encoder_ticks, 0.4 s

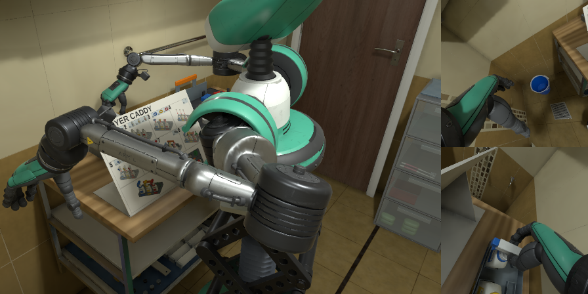R joints 81 45 -78 74 103 -61 -39, 594 -183 173, -2 0 -100, 49 87 -1, 18, tips 13 29 125, 25 60 125, 11 62 125, -10 43 56, -22 41 51. L joints 75 132 -56 132 109 -59 6, 301 438 335, -1 0 -100, -100 0 1, 96, tips 15 12 123, 21 -106 124, 4 -106 125, -12 -107 122, -28 -104 102. Torso joints 295. Base. Camera -162 834 797, 27 -81 -52, -94 -34 4
2975,2559,1164,2884,3218,1354,1608,18,13,29,125,25,60,125,11,62,125,-10,43,56,-22,41,51,2899,3547,1412,3551,3286,1380,2116,96,15,12,123,21,-106,124,4,-106,125,-12,-107,122,-28,-104,102,295,0,0,2048

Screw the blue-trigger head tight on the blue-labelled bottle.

2975,2556,1163,2882,3218,1351,1607,33,14,22,124,25,71,125,9,71,125,-10,39,59,-21,38,54,2899,3546,1412,3551,3286,1380,2116,96,15,12,123,21,-106,124,4,-106,125,-12,-107,122,-28,-104,102,295,0,0,2048
